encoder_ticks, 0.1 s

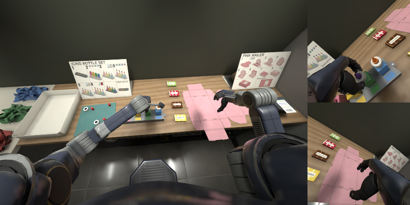R joints 97 50 -77 116 43 -81 19, 410 -402 217, 0 0 -100, 97 -26 0, 68, tips 15 5 125, 24 88 125, 6 89 125, -10 41 66, -21 39 60. L joints 23 37 -76 98 8 -82 51, 474 8 123, 0 0 -100, -99 14 0, 27, tips 15 -25 124, 24 -67 125, 6 -66 125, -10 -42 56, -22 -42 51. Torso joints 720. Base. Camera 105 -7 710, 57 -4 -82, -7 -100 0
3153,2612,1172,3372,2537,1126,2265,68,15,5,125,24,88,125,6,89,125,-10,41,66,-21,39,60,2305,2465,1186,3168,2140,1116,2627,27,15,-25,124,24,-67,125,6,-66,125,-10,-42,56,-22,-42,51,720,0,0,2048

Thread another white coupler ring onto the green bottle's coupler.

3152,2612,1172,3371,2537,1126,2265,68,15,6,124,24,89,125,6,89,125,-10,41,66,-21,39,60,2404,2492,1147,3165,2317,1256,2354,12,17,-49,117,22,-54,121,6,-56,121,-10,-42,57,-22,-42,51,720,0,0,2048
